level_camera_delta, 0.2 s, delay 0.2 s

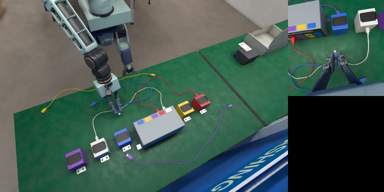R -104 691 329, 20 93 -30, -82 0 -57, 11. Base. Camera 764, 4 86 51, 100 -5 0

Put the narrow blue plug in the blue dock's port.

R494510447499516500490 B500500500
